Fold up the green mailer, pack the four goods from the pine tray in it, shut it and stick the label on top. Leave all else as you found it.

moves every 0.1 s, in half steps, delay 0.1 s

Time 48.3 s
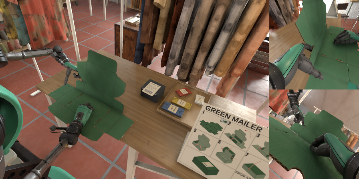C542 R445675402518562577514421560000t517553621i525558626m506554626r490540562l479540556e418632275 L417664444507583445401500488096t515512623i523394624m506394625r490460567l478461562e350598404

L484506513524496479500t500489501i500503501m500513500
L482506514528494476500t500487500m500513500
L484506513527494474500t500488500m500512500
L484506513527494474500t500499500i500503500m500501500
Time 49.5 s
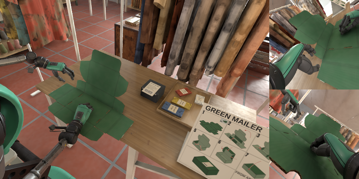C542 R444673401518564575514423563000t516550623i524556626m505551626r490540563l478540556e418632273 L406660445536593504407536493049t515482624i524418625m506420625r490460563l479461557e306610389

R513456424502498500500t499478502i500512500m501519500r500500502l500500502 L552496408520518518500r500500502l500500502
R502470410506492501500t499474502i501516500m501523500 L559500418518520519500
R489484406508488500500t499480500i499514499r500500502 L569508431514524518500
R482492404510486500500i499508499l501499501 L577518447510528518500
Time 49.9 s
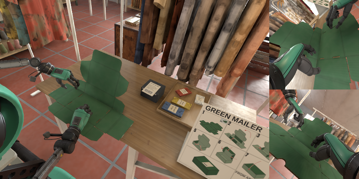C542 R446665387516563576513422562021t515530625i525566626m507567626r490540564l478540558e421627257 L416659428526596513403525509057t514489624i524418625m506417625r490460566l479461559e306609390

R479498406512486498500 L584526460506528521500
R478506415512488498500t500498500 L587530466504528522500
R482520430512490500500e517474466 L574536473504526518500
R486540454514494499500 L547548482502516512500
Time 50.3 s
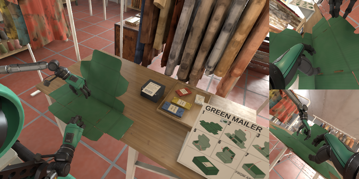C542 R441665365509556582506417556039t515520624i524574625m507574626r490540566l479539559e424618241 L436665418512598514406507533057t514489624i524418625m506417625r490460566l478461559e326613394

R491544475514498499500 L523550491501508506500
R494524491 L505540497
L500528500
L496530501
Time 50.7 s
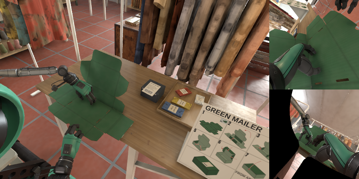C542 R440671360508550586504413549040t515519624i524574625m507574626r490540566l479539559e425618242 L441673416510598514408503539057t514490624i524419625m506417625r490460566l478461559e337614393

L496536501t501499501i499498501
Li500497501
Li500496501
R503502505 Lt503496501i500494501
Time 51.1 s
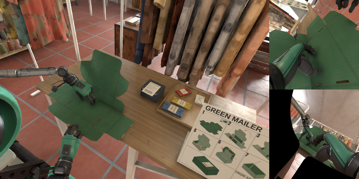C542 R439671360508550586504413549040t515519624i524574625m507574626r490540566l479539559e425618242 L441673415510598515408504539058t513492624i523421625m506417625r490460566l478461559e338614393

Li500493501
Lt503496501
Lt504496501i501492501
R506502507 Lt504496501i501492500
R506504509 Li501491500
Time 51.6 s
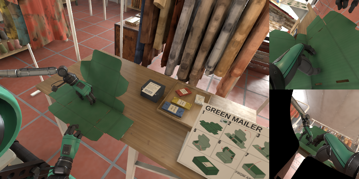C542 R439671360508550586504413549040t515519624i524574625m507574626r490540566l479539559e425618242 L441673416510598515408503539057t514491624i523420625m506417625r490460566l478461559e338614393

Lt504496500
Lt504496500i500491500
hold
Li500491500
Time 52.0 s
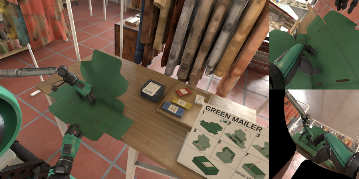C542 R440671360508550586504413549040t515519624i524574625m507574626r490540566l479539559e426619242 L441673416510598515408503539057t514490624i524419625m506417625r490460566l478461559e338614393

R510508510502498500500 L496534503i500491500
R521518522504498499500 L496530503t505496501i500490501
R527514533
R524492538498504500500
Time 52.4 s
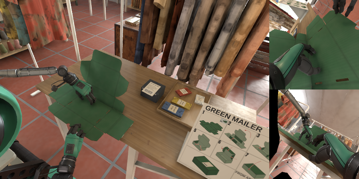C542 R442673363507548588503412548040t515519624i524574625m507574626r490540566l479539559e427621245 L441673416509598515408503539057t515489625i524417625m506417625r490460566l478461559e338614393

R516468538492506502500 L496530501i501493500
R507446535486508503500 Lt501495500i500498500m500502500
R506438540486512503500 Lt500491499i500502499m500504499r500499498l501500498
R510442549488514500500 Lt500485498i500506499m500507499r500500497
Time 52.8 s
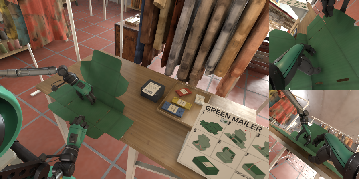C542 R445667370510553584506415552044t514515625i524574625m507574626r490540566l479539559e427621246 L441673416509598515408503539058t515489625i523414626m506417625r490460566l478461559e338614393

R516452560488512500500t501509499 Lr500500497l501500497
R520464569486512503500t502513499 Lt501489499m500501500r500500497
R524478575483514506500t503515499 Lt501493500m500498500r500500497l500500498
R526496576481514506500t503515499 Lt502496500i501505500m500497500r500500497l500500498
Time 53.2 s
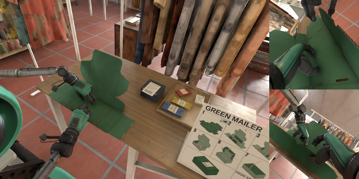C542 R448658380517562577513421560048t513511624i524574625m507574626r490540566l479539559e422624250 L441673416509598516408503538052t513486624i523415625m506424624r490460563l479461556e338614393

R527510570480510504500t503515499 Lt502498501i501504501m500497501l500500498
R526520558480504504500t503514499 Lt502499501r500499499l500499499
R522520538485502505500 Li501503500m500498500r500499500l500499500
R514512520 Lt502500500i501502500r500499502l500500502
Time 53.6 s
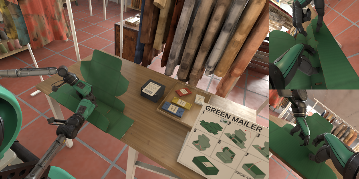C542 R453659394519574565521433571035t516524624i524574625m507574626r490540566l479539559e420630263 L441673416510598515408503538055t513487624i523416625m506420625r490460560l479460554e338614393

R506508509498500500500t500503499
Rt499502500 Lt502500500m500499500r500500503l500501502
Rt498500500
Rt498499500 Ll501500502
Rt498498500 Lr500500501
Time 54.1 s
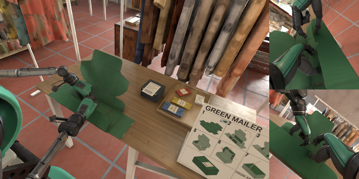C542 R453660395518575563522434572034t517525624i524574625m507574626r490540566l479539559e422631265 L441673416510598516408503538056t513488624i522416625m506418625r490459563l478461556e338614393

Rt498497500
Rt498497501
Rt497496501 Lt502501501r500500501
Rt497495501
Rt497495501
Rt497494501 Li501501500
Rt497493500
hold
Rt496492500
Rt496492501
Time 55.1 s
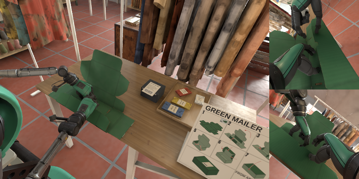C542 R453659395518575563521434572037t516522624i524574625m507574626r490540566l479539559e422631266 L441673416510598516408503538056t513488624i522416625m506418625r491459565l479460558e338614393

hold
Rt497493501
Rt497493501
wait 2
R501500485499496504500t498487500i500506500m500506500
R502492469498494511500t498485499i500507500m500507499
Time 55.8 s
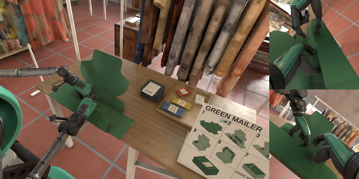C542 R453659395518575563522434572040t514519625i524574625m507574626r490540566l479539559e422631266 L441673416510598516408503538056t513488624i522416625m506418625r491459565l479460558e338614393

R512492469496490519500t499488499
R523496473492486528500
R530498476488484531500t500499500
R530502476488486533500t500503500
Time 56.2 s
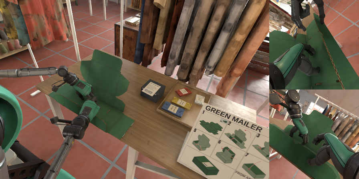C542 R455657387500580560525442577063t513503624i524581625m507581625r490540566l479539559e437628257 L441673416509598516408503538056t513488624i523416625m506418625r491459565l479460558e338614393

R529506472490490533500t500505500
R530506469491494535500t500506500
R530508465491498535500t500506500
R529510463491502535500t501505500
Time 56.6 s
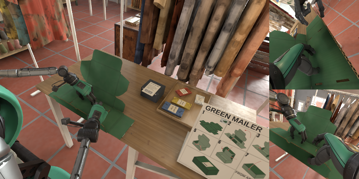C542 R460658380476581554533455583058t514508624i524581625m507581625r490540566l479539559e461618252 L441673416509598516408503538056t513488624i523416625m506418625r491459565l479460558e338614393

R527512462491504537500
R527512462491504537500t501502500
R527512464491504535500
R529512461491506535500
